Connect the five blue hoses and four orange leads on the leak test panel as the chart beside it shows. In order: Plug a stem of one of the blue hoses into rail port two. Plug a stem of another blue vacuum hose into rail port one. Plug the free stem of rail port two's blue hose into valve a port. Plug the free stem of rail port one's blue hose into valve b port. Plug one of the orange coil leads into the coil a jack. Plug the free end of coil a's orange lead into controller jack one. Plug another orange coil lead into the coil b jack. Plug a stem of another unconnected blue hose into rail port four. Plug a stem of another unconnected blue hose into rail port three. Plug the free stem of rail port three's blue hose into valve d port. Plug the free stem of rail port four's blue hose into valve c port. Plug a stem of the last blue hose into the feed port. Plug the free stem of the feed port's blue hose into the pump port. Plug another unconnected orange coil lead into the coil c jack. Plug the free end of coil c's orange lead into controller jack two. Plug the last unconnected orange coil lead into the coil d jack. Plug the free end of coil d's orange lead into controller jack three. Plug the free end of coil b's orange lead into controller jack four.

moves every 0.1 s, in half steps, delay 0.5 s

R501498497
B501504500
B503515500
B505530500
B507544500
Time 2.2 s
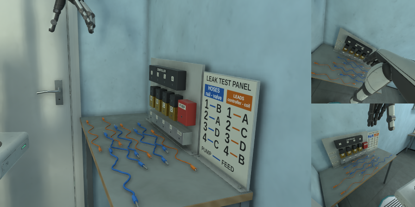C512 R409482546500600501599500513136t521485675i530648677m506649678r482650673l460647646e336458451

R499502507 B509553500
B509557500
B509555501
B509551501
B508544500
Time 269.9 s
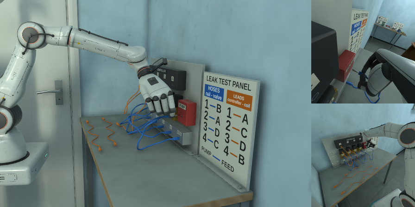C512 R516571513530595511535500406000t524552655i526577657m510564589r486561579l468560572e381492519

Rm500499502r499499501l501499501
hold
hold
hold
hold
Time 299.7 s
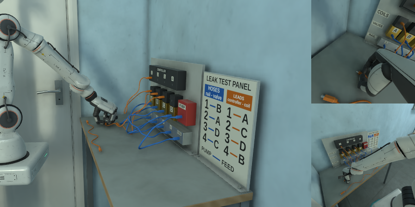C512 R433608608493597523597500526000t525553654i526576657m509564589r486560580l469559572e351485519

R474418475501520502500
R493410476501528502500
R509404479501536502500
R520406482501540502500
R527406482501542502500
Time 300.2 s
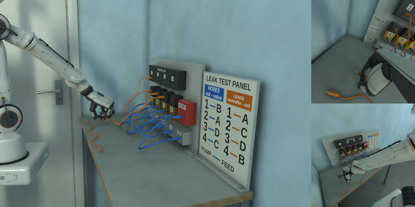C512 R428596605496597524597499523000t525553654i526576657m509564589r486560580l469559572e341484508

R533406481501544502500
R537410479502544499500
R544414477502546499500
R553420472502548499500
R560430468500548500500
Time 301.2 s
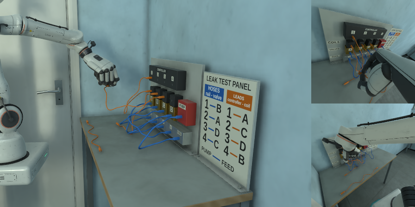C512 R443549592515595526586500448000t525553654i526576657m509564589r486560580l469559572e340485506

R591482462500542496500
R592490471500536496500
R592504487501528497500
R588516501499518498500
R572522510
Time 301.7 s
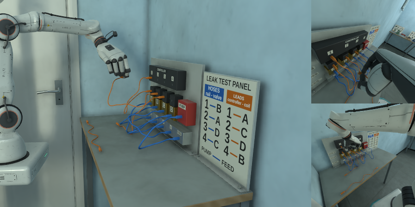C512 R465538582526595519556501417000t525553654i526576657m509564589r486560580l469559572e353485521

R553520511
R531512510
R517506506501500497500
hold
hold
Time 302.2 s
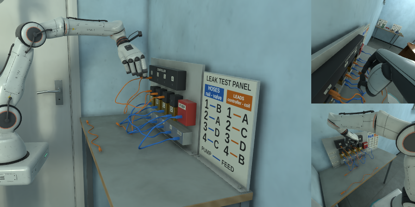C512 R489540579529595512537500407000t525553654i526576657m509564589r486560580l469559572e373492536

hold
hold
hold
hold
R496498498
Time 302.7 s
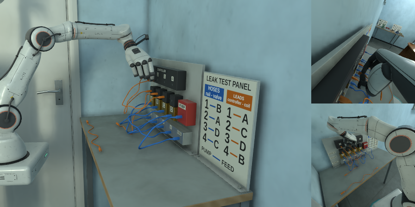C512 R494542581530595512537500407000t525553654i526576657m509564589r486560580l469559572e377494538

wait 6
R502498496
R507498496
R508498498
R509498500
R507496501
R507498501
R505498501
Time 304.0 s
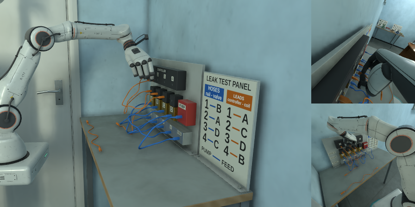C512 R494542581530594512537500407000t525553654i526576657m509564589r486560580l469559572e378494538

R505498501
R507498501
R509498500
R507498501
R498498497
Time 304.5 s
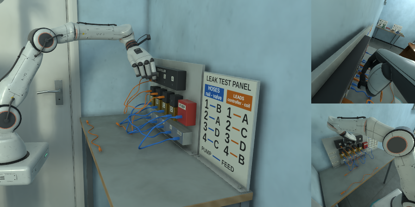C512 R497542582530595512537500407000t525553654i526576657m509564589r486560580l469559572e380496540

hold
hold
hold
hold
hold
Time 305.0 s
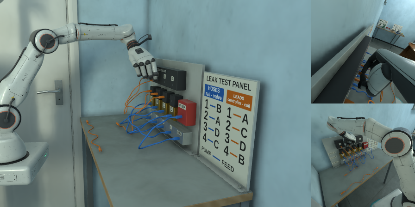C512 R498542582531594512537500407000t524553654i526576657m509564589r486560580l469559572e380496540

hold
R501496497500502500500
R503494501
R506492503500502500500
R511492503500502500500
R513494502
R515494503
R515496503
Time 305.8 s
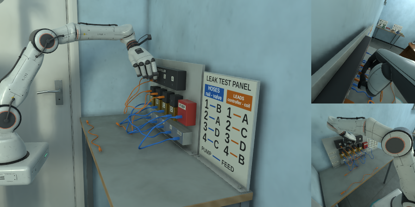C512 R498542582530595512536500407000t524553654i526576657m509564589r486560580l469559572e381497541

R513496502
hold
hold
hold
hold
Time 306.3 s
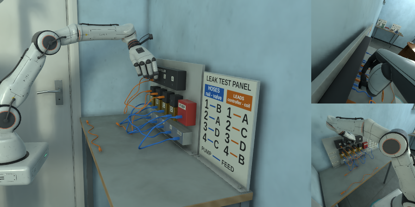C512 R499541583530595511535500406000t521554654i526576658m509564589r486560580l469559572e383498542

R501496497
R495496496
hold
hold
hold
hold
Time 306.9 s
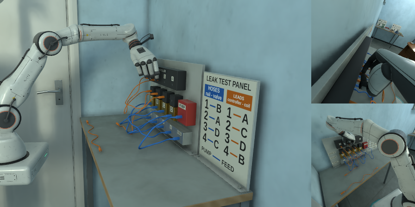C512 R500541583530595511535500406000t521554654i526576658m509564589r486560580l469559572e383498542

hold
R495496496
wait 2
R498496497
R501498497t504520489i505480486
Rt501507497i501493496
Rt500499500i500501500
R499498498t500498500
Rt501498500i500502500
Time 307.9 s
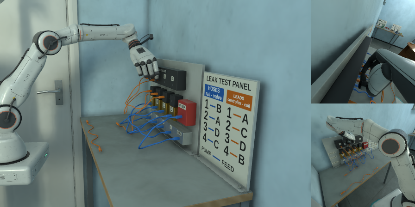C512 R499541583530595511535500406000t523553654i526576658m509564589r486560580l469559572e383498542

Rt501498500i500502500
Rt501494500i499507500m500499502r500499502l500499502
Rt501490500i498515499m500499508r500498506l501496504
Rt501493500i499511499m500497511r500499505l501498507
Rt501498500i500505499m499498510r500498509l501499505
Rm499500507l501500503
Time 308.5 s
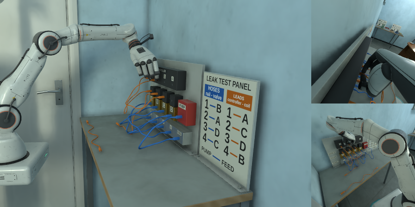C512 R500541583531595511535500406000t523551654i526578658m509564589r486560580l469559572e383498542

Ri500499500m500501505r500499506l500500502
Rl500500502
Rm500500502r500500502l500500502
Rl501500502
Rl501500503
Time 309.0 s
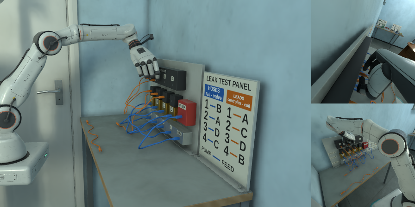C512 R500542583530595511535500406012t524543654i525591657m509561601r486557589l469556579e383498542

hold
R495494496
R483480491
R469466486
R444464474
R425476462501506502500
R418490445501518502500t500503499i500496498m500500499r500500499l500500499
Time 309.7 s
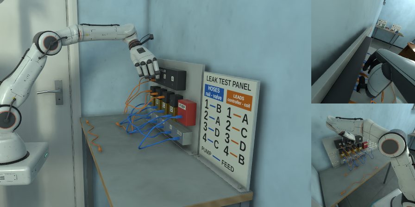C512 R500542583530595511535500406011t524543654i525590657m509561605r486557593l470556584e383498542

R422504432499530503500t500501500i500498500m500501500r500500501l500500501
R430516422498542504500t500504499i500496499m500500499r500500499l500500499
R436524417499548505500t500499501i500500501m500500501r500500501l501500501
R444536417499552507500m500500501
R447544420497552506500
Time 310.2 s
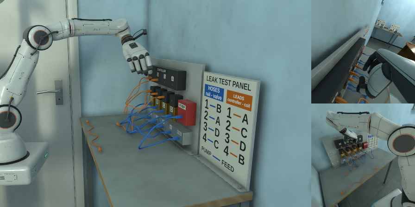C512 R486535577531594511532501405011t524544654i525590657m509561605r486557593l470556584e370490533

R449556423498554508500
R455560429499554507500
R456568431499554505500
R457572432499554505500
R459574436501552506500
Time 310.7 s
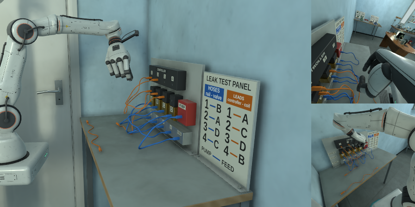C512 R470540558532595501497502400009t524545654i525588657m509561605r486557594l470556584e364488528

R461578439501550506500
R463580443500548504500
R467582445502544503500
R470586451502540503500
R474590458502534503500
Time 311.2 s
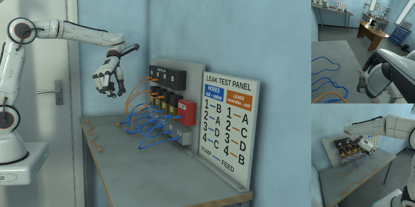C512 R456559536524596486446501416009t524544655i525589657m509562605r486557594l470556585e366487524

R482582473501520502500
R490568487501508502500
R494552497
R497536499502500499500
R499516498502500499500
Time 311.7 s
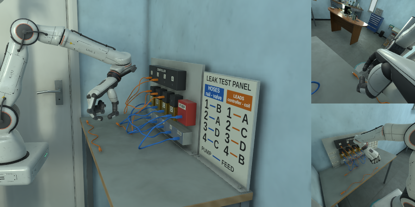C512 R446583522514597479416500446009t524544655i525589657m509562605r486557594l470556585e372489523

hold
hold
hold
hold
hold
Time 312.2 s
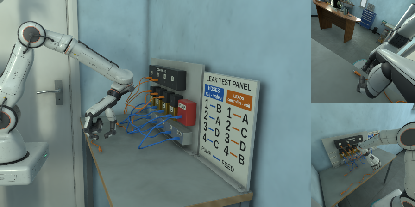C512 R445599519512597478413500451010t524544655i525589657m509562605r486557594l470556585e377491524

R496512489
R494526478
R495534475
R495534480
R496526489
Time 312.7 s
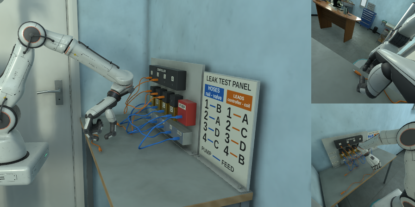C512 R445599519512597479413500451009t524544655i525589657m509562605r486557594l470556585e377491524

R497516495
R499506498
hold
R499498498
Rt500506500i500495500
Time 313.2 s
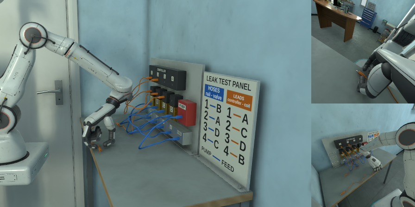C512 R444607514512597479413500451010t524544655i525589657m509562605r486557594l470556585e379492523

hold
Ri501494500
Rt500503500i501494500
Ri501494500
Rt500503500i500494500
Rt500503500i500494500
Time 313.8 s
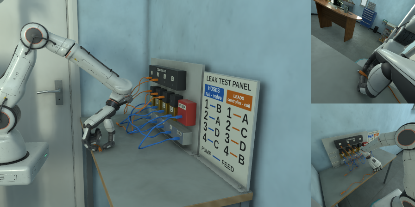C512 R444608514512597479413500451003t524549655i525585657m509562605r486557594l470556585e380492523

Rt501503498i501495497r500500499
Ri501496497m500500498r500500498l500500498
Rt500505498i501495497m500500497r500501497
Rm500500497r500501497l500500497
Rt500506498m500500497r500501497
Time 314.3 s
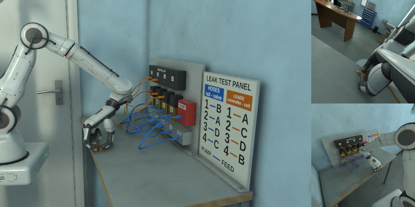C512 R444608514512597479413500451000t524552655i526578658m509562605r486557594l470556585e380492523

Ri501495498l500500498
R497496499
R497486499t501507497i501493497m500500499r499500499
R499470498
R499450498t501509496i501492496m500500498r500500498l501501499
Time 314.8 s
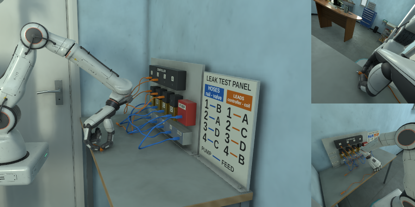C512 R444608514512597479413500451000t524553655i526577657m509562602r486558590l470556582e380492523

R508432502499492498500
R526422508499478498500t501510495i502491495
R541422516497464499500
R552430519497454499500t501511495i502490495m500500499l500500499
R558438520496450498500
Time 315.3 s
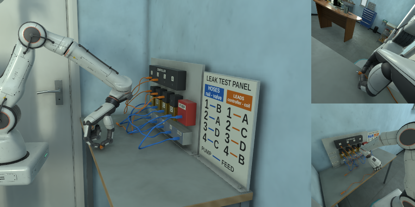C512 R444602514512597479413500451000t524553655i526576657m509562600r486558589l470556580e376490522

R560444521495448496500t502512494i502489494m500500499r499501499l500500499
R563446522497446495500
R559450522498448497500t501513493i502488493m500500499r500501499l500500499
R561448523497448495500
R560452521499448494500t501515492i502487492m500501498r500500499l501500499
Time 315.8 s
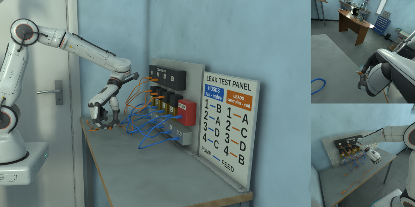C512 R455582518519597484434500425000t524553655i527576657m509562598r486558587l470557579e370488522

R565452521500448496500
R566452520501448495500t502516492i503486491r500500499
R570456522501448495500
R574456525501446493500t502517491i503485491r500501498l500501499
R580468528501450493500
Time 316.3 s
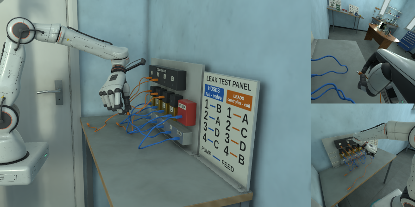C512 R473568525528596493478500402000t524553655i526576657m509562597r486559586l469557578e365487522

R586484529501460495500t502518491i502484490m500500499
R580502528502474496500t502518490i500483489l501500499
R567514524
R546518515502496496500t503519489i501482488m500500499r499500499
R529514511
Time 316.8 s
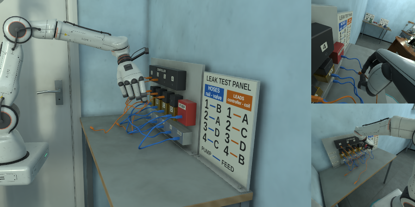C512 R493557532530595508526499403000t525553655i530576657m509563596r486559584l469558577e365487521

R516506504
Rt503521488i504481487m500500498r500501499l500500499
Rt503519489i504482489m500501497r500501497l500501498
Rt503515492i503486492m500500496r500501496l500501497
Rt502514493i502487493m500501497r500501497
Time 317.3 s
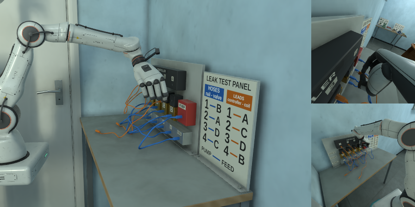C512 R509560538529595512538500407000t524553655i526576657m509563594r486559584l470558576e377491524

hold
R502498499499502498500i502487492r500501499l500501499
R505498501499504498500
R508498502500504500500
R508498502
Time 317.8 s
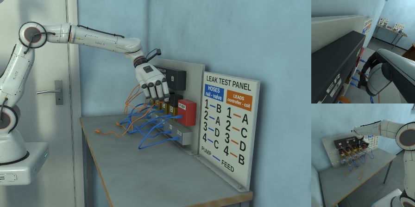C512 R510560539530595512538500407000t525553655i527576657m510563590r486560580l469559573e377491525

R508498502500502500500
R507498501
R507498501
R507496501t503515492i503486492
R507498501t504518490i504483490
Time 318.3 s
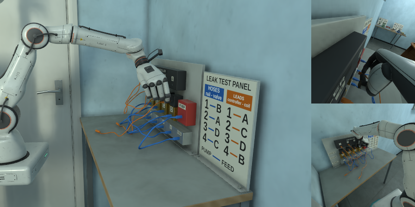C512 R512560539531594511535500406000t524553655i526576658m510564589r486561579l468560572e380492526

R507498501t504521488i504481487
Rt505523486i505478485
R499498498t506526484i506476483
Rt506527484i506475482
Ri506475482
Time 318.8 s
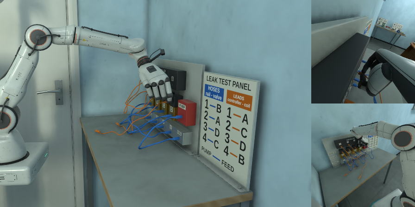C512 R514560540531595511535500406000t524553655i526576658m510564589r486561579l468560572e382493527

hold
hold
hold
Rt506528483i506474481
R502496499
